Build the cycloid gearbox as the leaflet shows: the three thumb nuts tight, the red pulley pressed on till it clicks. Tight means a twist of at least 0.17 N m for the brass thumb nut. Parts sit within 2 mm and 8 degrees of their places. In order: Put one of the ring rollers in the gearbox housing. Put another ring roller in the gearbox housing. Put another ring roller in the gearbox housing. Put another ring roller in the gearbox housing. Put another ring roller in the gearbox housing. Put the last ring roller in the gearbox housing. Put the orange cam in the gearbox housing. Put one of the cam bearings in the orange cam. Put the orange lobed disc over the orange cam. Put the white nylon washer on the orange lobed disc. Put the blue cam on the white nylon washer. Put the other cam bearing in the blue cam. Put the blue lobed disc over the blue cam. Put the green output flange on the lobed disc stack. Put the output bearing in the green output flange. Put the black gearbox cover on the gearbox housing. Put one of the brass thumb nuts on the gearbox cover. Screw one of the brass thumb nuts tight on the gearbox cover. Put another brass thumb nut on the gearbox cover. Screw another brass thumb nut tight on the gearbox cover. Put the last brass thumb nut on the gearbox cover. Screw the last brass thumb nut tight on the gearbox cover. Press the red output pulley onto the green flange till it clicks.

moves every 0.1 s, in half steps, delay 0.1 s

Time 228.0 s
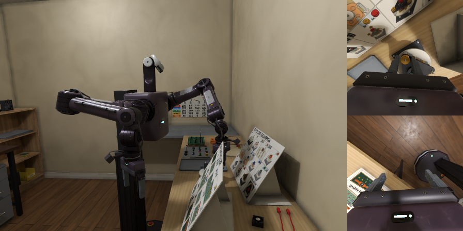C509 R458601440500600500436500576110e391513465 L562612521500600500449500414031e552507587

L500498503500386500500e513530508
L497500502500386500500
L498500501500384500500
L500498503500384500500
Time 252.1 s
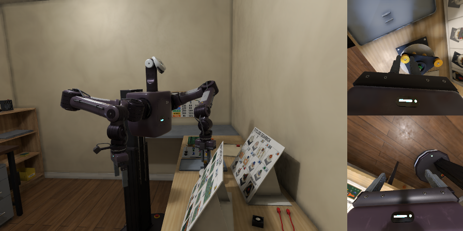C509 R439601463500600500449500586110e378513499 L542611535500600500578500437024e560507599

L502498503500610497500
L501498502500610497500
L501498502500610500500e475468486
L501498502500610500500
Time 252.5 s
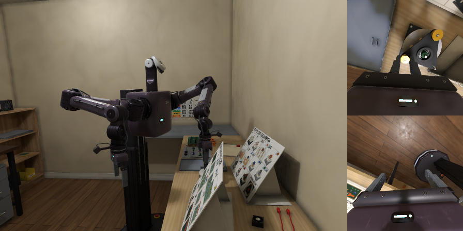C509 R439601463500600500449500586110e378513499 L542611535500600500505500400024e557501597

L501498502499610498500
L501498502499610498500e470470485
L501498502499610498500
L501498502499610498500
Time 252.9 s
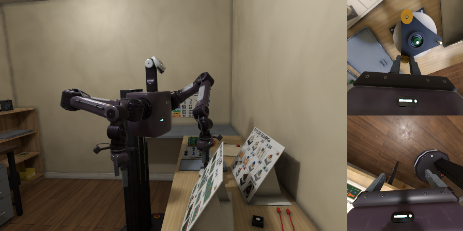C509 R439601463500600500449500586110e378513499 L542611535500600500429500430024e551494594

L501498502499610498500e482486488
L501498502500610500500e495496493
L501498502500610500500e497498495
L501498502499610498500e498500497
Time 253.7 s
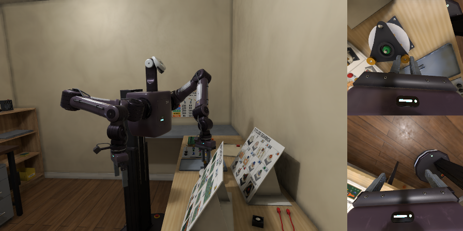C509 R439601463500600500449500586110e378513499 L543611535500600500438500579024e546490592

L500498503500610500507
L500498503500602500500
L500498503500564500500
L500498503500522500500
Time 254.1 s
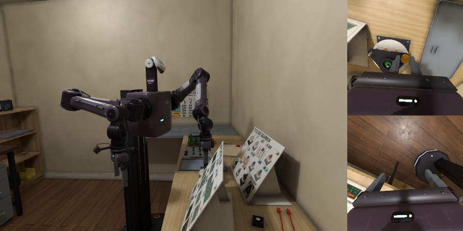C509 R439601463500600500449500586110e378513499 L543611535500600500515500599033e543487591

hold
hold
hold
hold
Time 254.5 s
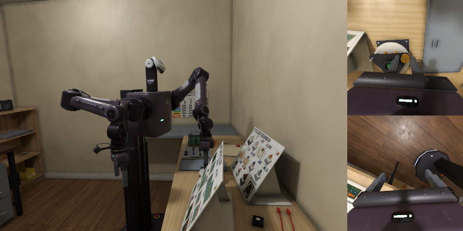C509 R439601463500600500449500586110e378513499 L543611535500600500525500597031e542487590

L497500502500456500500
L498500504500410500500
L500498503500394500500
L501498502500394500500
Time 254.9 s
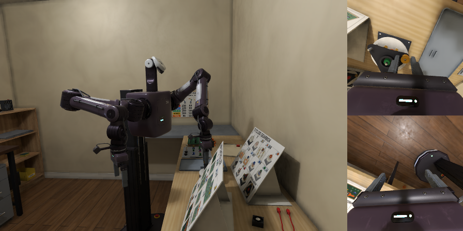C509 R439601463500600500449500586110e378513499 L542611535500600500481500598031e546489592

L500500503499396498500
L497500502499394498500
L498498501500394500500
L500498503498394501500
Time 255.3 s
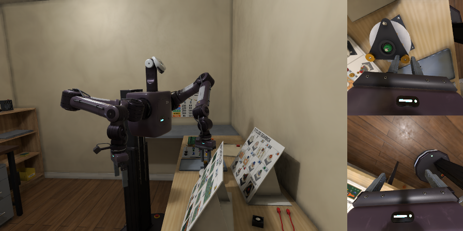C509 R439601463500600500449500586110e378513499 L543611535500600500416500554031e552495595

L500500503500394500500e520526508
L500500503500396500500
L500498503499394498500
L498498504500394500500
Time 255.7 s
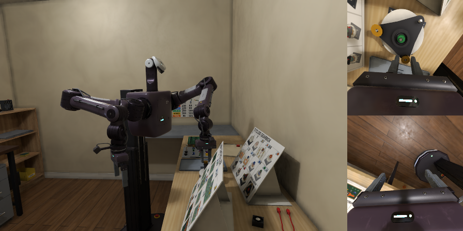C509 R439601463500600500449500586110e378513499 L543611535500600500403500477031e557502597

L498498501500396500500
L498500501500396500500e511524505
L500500503499394498500
L500498503500394500500
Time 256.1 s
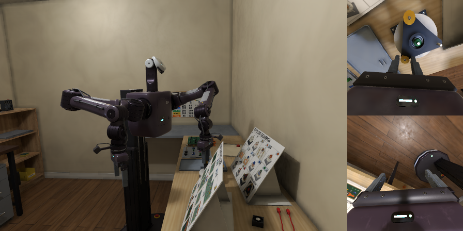C509 R439601463500600500449500586110e378513499 L543611535500600500449500414031e561508599

L498498501498394501500
L500500503500394500500e507518503
L500500503500394500500e498502494
L500498503500396500500
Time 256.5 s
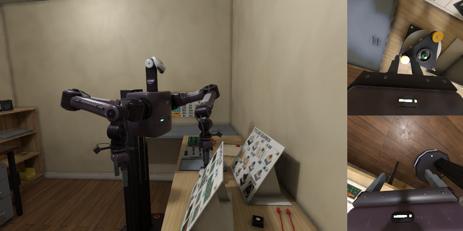C509 R439601463500600500449500586110e378513499 L543611535500600500528500404031e563514601

L497498502500394500500e499498498
L500500503500402500469
L500498503500440500500
L500500503500478500500
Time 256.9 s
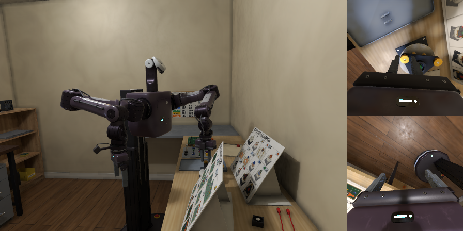C509 R439601463500600500449500586110e378513499 L543611535500600500585500447031e563514601

hold
hold
hold
L501498502499508498500e496488498
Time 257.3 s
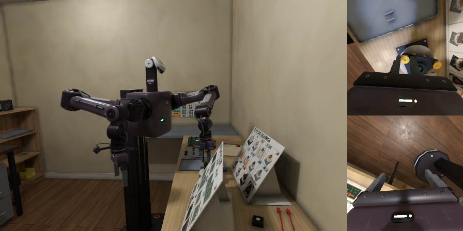C509 R439601463500600500449500586110e378513499 L543611535500600500587500451024e563515601

L501498502499546498500
L501498502500586500500
L501498502500602500500
L500498503499606498500e486470490
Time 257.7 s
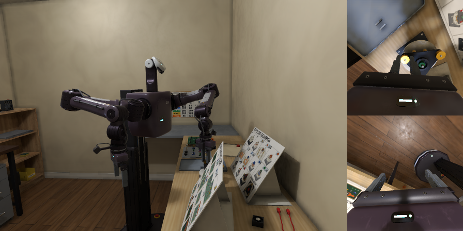C509 R439601463500600500449500586110e378513499 L543611535500600500559500419024e562512600

L500498503499608498500
L500498503500608500500
L500498503500606500500e482468488
L500498503500606500500
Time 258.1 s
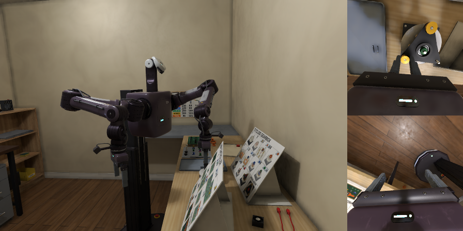C509 R439601463500600500449500586110e378513499 L543611535500600500481500402024e560506599

L500498503499604498500
L500498503499606498500
L500498503500606500500e474468484
L500498503502606499500
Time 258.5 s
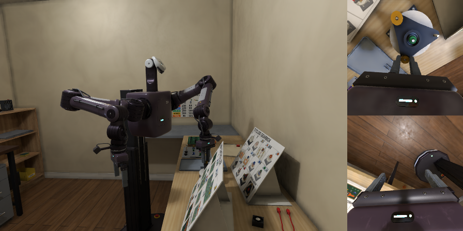C509 R439601463500600500449500586110e378513499 L543611535500600500416500446024e556500597

L500498503500606497500
L500498503500606500500
L500498503500606500500
L500498503500606500500
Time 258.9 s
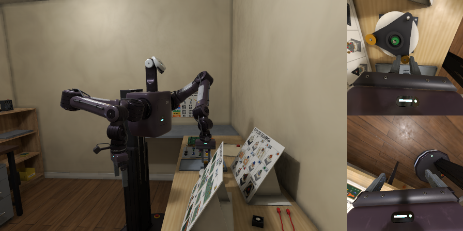C509 R439601463500600500449500586110e378513499 L542611535500600500403500523024e550493594

L502498503500606500500e482486488
L502498503499604498500e498500497
L502498503499604498500e498502497
L501498502500606500515e497500495
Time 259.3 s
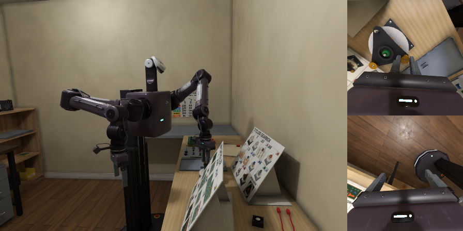C509 R439601463500600500449500586110e378513499 L542611535500600500450500586024e547490592

L501498502500606497507
L501498502499598498500
L500498503500560500500
L500500503500520500500
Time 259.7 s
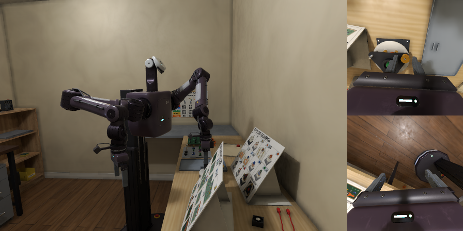C509 R439601463500600500449500586110e378513499 L543611535500600500521500598039e544488591

L500500503
L500498503500500500500
hold
L498498501
hold
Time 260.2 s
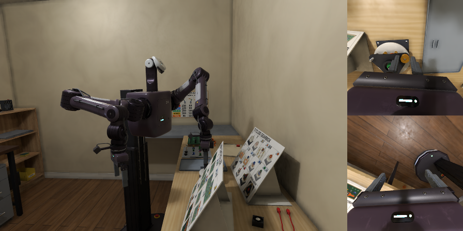C509 R439601463500600500449500586110e378513499 L543611535500600500525500597031e543487590

hold
hold
L500500503500454500500
L500500503500408500500
L500498503500392500500
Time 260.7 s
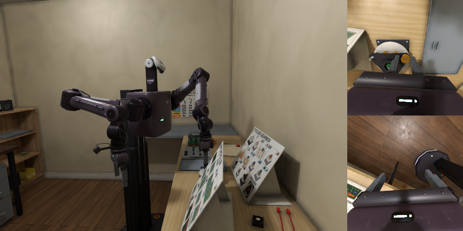C509 R439601463500600500449500586110e378513499 L543611535500600500511500599031e544488591

L500498503499392498500
L500500503499392498500
L498500504498390501500
L500498503498390501500
